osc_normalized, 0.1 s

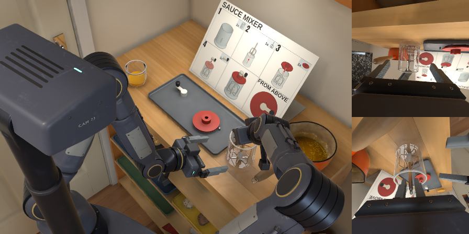R 542 -118 123, 40 40 -83, -71 71 0, 21. L 459 -61 85, 78 -50 -38, 54 84 0, 110. Base. Camera -186 -328 1065, 55 34 -76, 53 -85 0

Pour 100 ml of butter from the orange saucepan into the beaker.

[-0.032, -0.036, 0.068, -0.009, -0.004, -0.001, 0.62, 0.017, 0.033, 0.002, -0.007, -0.015, -0.093, -0.99, 0.000, 0.000, 0.000]
